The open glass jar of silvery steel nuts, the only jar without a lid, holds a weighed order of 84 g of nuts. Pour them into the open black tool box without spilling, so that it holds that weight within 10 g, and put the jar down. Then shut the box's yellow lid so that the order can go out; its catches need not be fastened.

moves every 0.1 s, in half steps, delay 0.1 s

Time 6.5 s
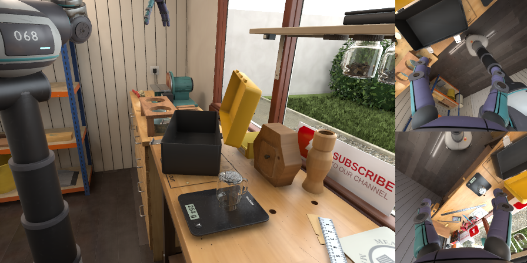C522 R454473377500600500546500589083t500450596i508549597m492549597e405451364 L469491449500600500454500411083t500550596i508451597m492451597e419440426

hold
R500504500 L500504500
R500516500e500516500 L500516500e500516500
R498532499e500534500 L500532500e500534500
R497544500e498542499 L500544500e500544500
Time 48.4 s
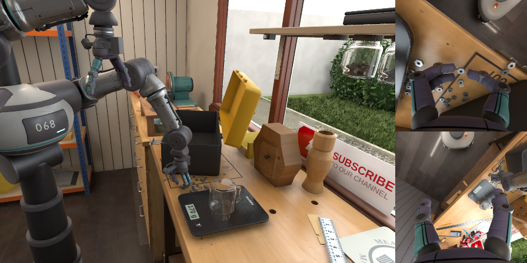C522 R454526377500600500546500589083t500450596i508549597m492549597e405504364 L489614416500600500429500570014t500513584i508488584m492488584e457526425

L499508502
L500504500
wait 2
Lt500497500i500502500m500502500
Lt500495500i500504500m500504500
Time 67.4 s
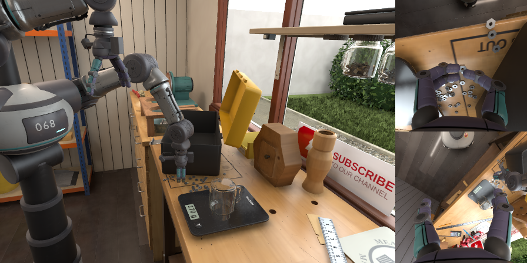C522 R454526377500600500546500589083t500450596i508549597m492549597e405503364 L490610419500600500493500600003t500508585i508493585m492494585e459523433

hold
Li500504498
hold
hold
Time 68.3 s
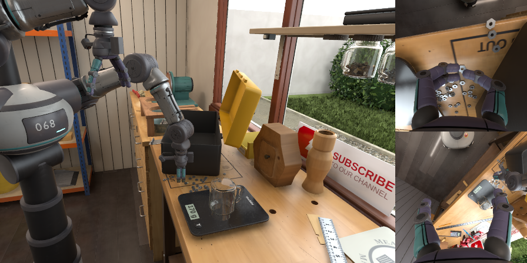C522 R454526377500600500546500589083t500450596i508549597m492549597e405503364 L490610419500600500493500600003t500507584i508493585m492494585e459523433

Li500505497
hold
hold
hold
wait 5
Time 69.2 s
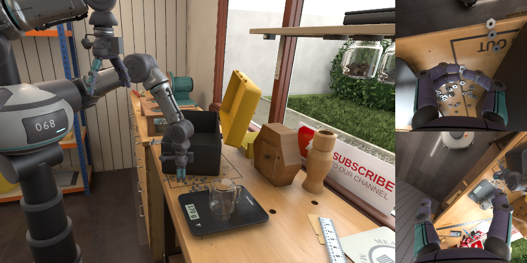C522 R454526377500600500546500589083t500450596i508549597m492549597e405503364 L490610419500600500493500600003t500507584i508493585m492494585e459523433

hold
hold
hold
L500496500i500506497
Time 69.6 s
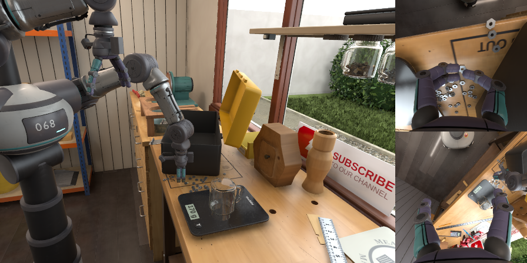C522 R454526377500600500546500589083t500450596i508549597m492549597e405503364 L490610419500600500493500600003t500507584i508493585m492494585e459523433

L500486500
L497474500t500497497
L497480500
L500492500t500496497
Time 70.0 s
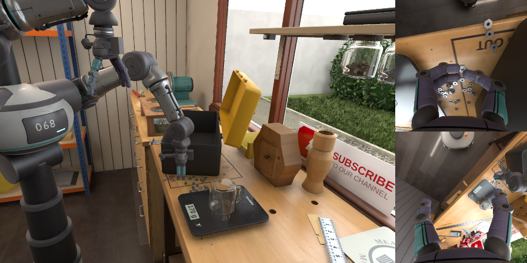C522 R454526377500600500546500589083t500450596i508549597m492549597e405503364 L490607419500600500493500600003t500508584i508493585m492494585e458521433

hold
hold
hold
Lt500496498
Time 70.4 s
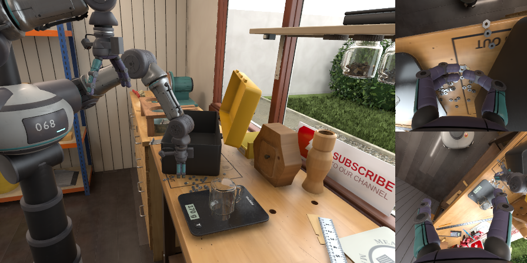C522 R454526377500600500546500589083t500450596i508549597m492549597e405503364 L490606419500600500493500600003t500507584i508493585m492494585e457520434

Li500506496
hold
hold
Lt500496498
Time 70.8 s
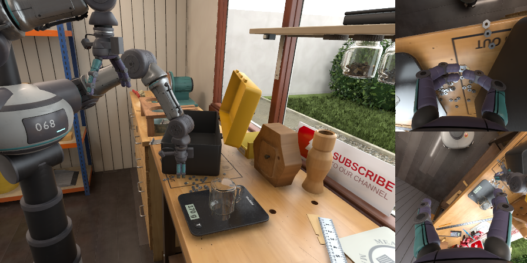C522 R454526377500600500546500589083t500450596i508549597m492549597e405503364 L490606419500600500493500600003t500507584i508493585m492494585e457520434

hold
hold
hold
hold
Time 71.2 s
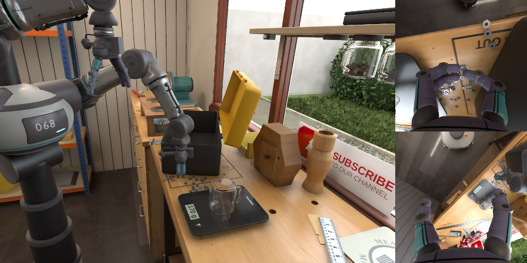C522 R454526377500600500546500589083t500450596i508549597m492549597e405503364 L490606419500600500493500600003t500508584i508493584m492494585e457520434

Lt500498499i500502500
Lt500502501i500497502
hold
Lt500503501i500496502
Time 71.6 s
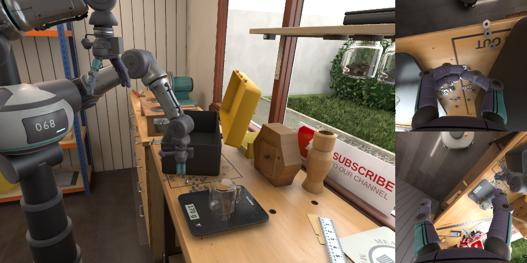C522 R454526377500600500546500589083t500450596i508549597m492549597e405503364 L490606419500600500493500600000t500505583i508497583m492494585e457520434

hold
hold
hold
hold
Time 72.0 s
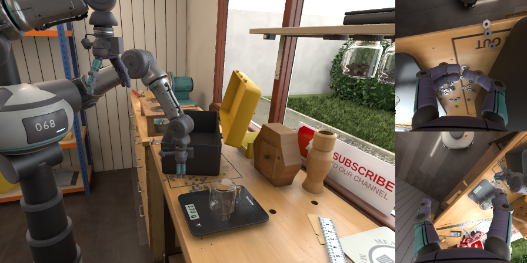C522 R454526377500600500546500589083t500450596i508549597m492549597e405503364 L490606419500600500493500600002t500507584i508494585m492494585e457520434

L499482502
L499462502
L498436499
L499412502
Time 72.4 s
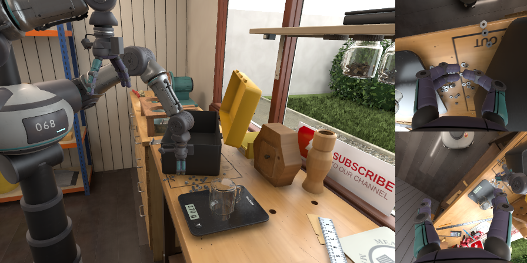C522 R454526377500600500546500589083t500450596i508549597m492549597e405503364 L490603419500600500493500600003t500507584i508493585m492494585e456517434

L498404516
L502412536
L504440564
L503468588
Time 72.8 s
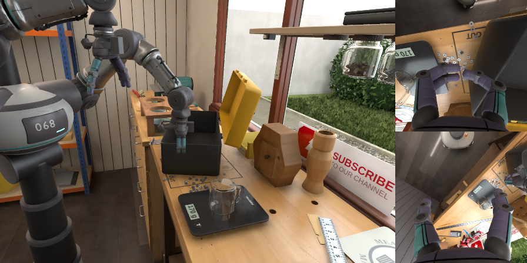C522 R454526377500600500546500589083t500450596i508549597m492549597e405503364 L490583423500600500493500600003t500507584i508493585m492494585e449506440

L503492600
L502512597
L502542573
L502566546
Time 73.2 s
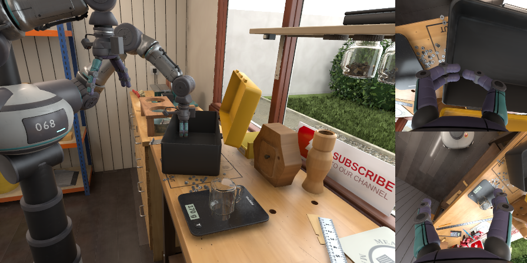C522 R454526377500600500546500589083t500450596i508549597m492549597e405503364 L490580443500600500493500600003t500507584i508493585m492494585e447504454

L499562522
L498542506
L500520500
L500506500
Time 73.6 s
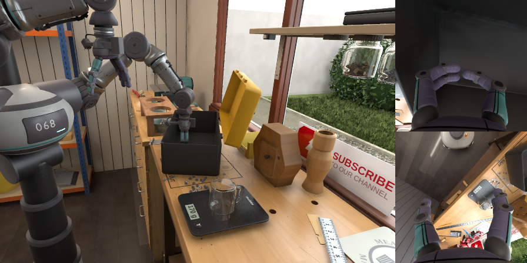C522 R454526377500600500546500589083t500450596i508549597m492549597e405503364 L491592449500600500493500600003t500507584i508493585m492494585e452510457

hold
hold
L500480500500496500500t500502501i500498500m500498500
L501458496500490500500t500505501i500495500m500494500
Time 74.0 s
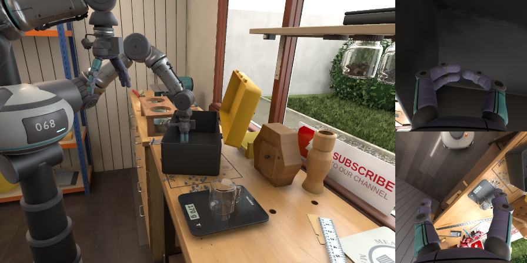C522 R454526377500600500546500589083t500450596i508549597m492549597e405503364 L491593449500600500493500600003t500507584i508493585m492494585e452510456

L501440474500474500500t500505500
L504434449500456500500
L506456423500442500500
L508486405500434500500
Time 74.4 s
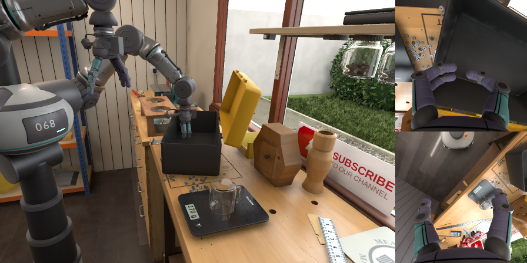C522 R454526377500600500546500589083t500450596i508549597m492549597e405503364 L492580442500600500468500595013t500512584i508489585m492488585e448505452

L508514403500434500500
L507538411500440500500
L505566445500458500500
L503590475500476500500
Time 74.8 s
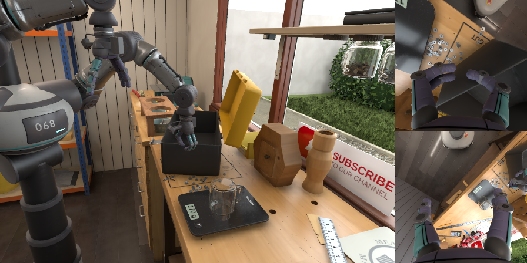C522 R454526377500600500546500589083t500450596i508549597m492549597e405503364 L493584424500600500432500574013t500513584i508488585m492488585e449508434

L500600493498488499500
L500598500498494499500
L499576502500496500500
L499552502
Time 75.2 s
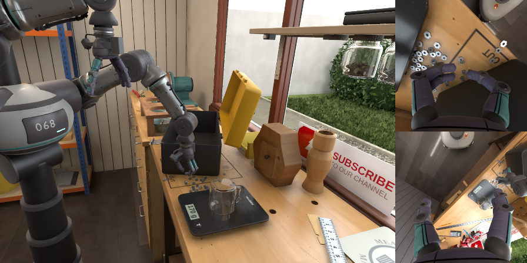C522 R454526377500600500546500589083t500450596i508549597m492549597e404503364 L493607420500600500423500564013t500513584i508488585m492488585e456521430

L499526502500498500500
hold
L500500500
hold
L500500500
L500510500
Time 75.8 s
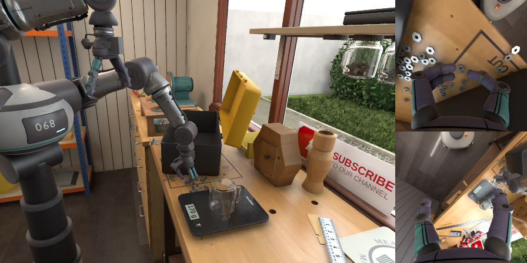C522 R454526377500600500546500589083t500450596i508549597m492549597e405503364 L493612420500600500422500563013t500513584i508488585m492488585e459526429

L499520502
L499520502
L500512500
L500506497
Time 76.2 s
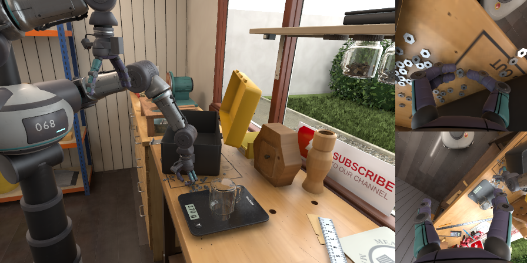C522 R454526377500600500546500589083t500450596i508549597m492549597e405503364 L493615421500600500423500563013t500513584i508488585m492488585e460529429

L498502499
hold
Lt500498500i500501500m500502500
Lt500494500i500505500m500505500
